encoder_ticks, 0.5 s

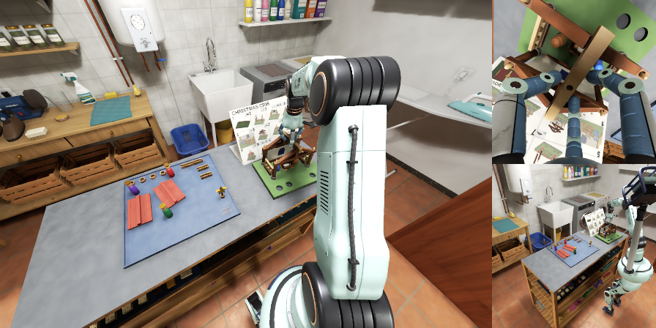R joints 30 29 81 -3 62 -113, 474 -306 200, -1 -11 -99, 10 99 -11, 39, tips 0 -27 147, 24 14 147, -24 14 147. Torso joints 292. Base. Camera 41 171 684, 60 -33 -73, -48 -87 0
2394,2374,2974,2017,2751,758,39,0,-27,147,24,14,147,-24,14,147,292,0,0,2048

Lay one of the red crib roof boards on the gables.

2354,2320,2960,2017,2820,908,38,0,-27,146,23,14,147,-24,13,147,292,0,0,2048
